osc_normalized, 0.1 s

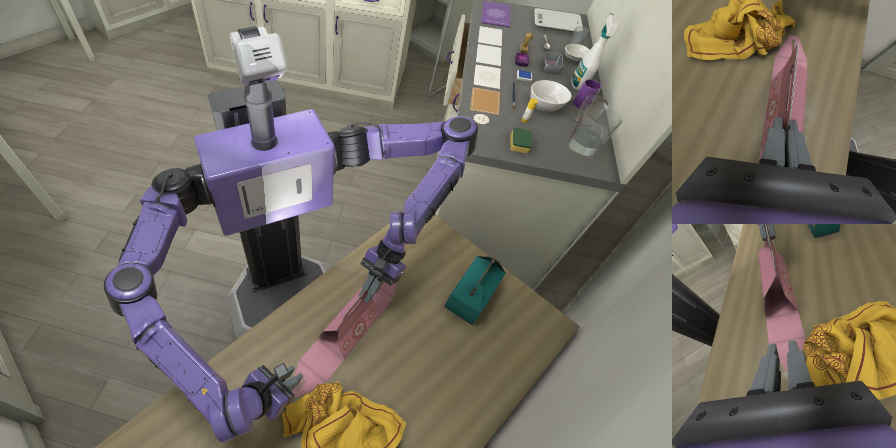R 568 -109 938, -33 64 -70, 89 46 0, 15. L 444 133 946, 27 -51 -82, -89 -46 -1, 7. Base. Camera 867 -152 1916, -55 24 -80, 37 93 3

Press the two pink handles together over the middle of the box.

[-0.046, 0.086, -0.061, 0.000, -0.001, 0.014, 0.74, 0.000, 0.000, 0.000, 0.000, 0.000, 0.000, 0.82, 0.000, 0.000, 0.000]
